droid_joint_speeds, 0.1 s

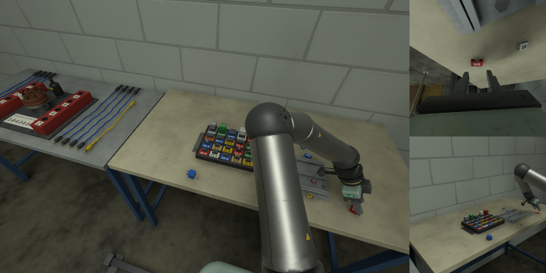R joints -28 59 -63 112 23 34 71, 450 -275 41, -19 -57 -80, 95 -32 0, 41. Torso joints 519. Base. Camera 10 173 688, 67 20 -71, 28 -96 0

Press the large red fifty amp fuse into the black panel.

[0.00, 0.00, 0.00, 0.00, 0.00, 0.00, 0.00, 0.63, 0.000, 0.000, 0.000, 0.00]
